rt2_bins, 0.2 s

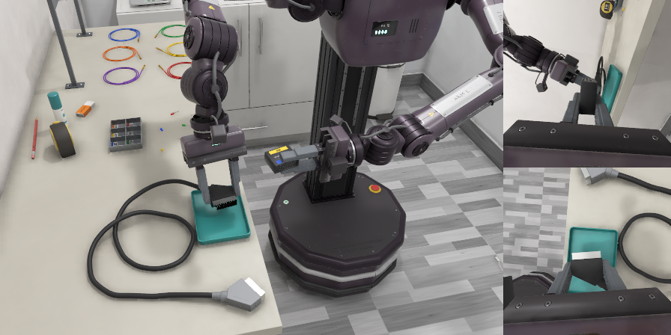R 488 -502 906, 33 5 -94, 16 -99 0, 49. L 456 -367 932, 9 -100 1, -7 -2 -100, 21. Camera 1100 -570 1495, -74 15 -65, 20 98 0

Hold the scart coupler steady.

0 133 127 114 128 128 128 164 129 128 128 128 128 128 255
